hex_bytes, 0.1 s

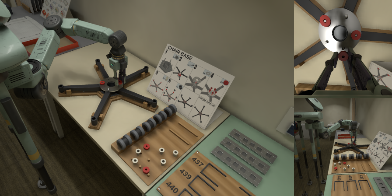R -113 720 961, 0 100 0, 67 0 74, 27. Base. Camera 828, 4 66 75, 100 -6 0

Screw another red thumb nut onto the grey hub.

83680B8018008007C6CCD800800800
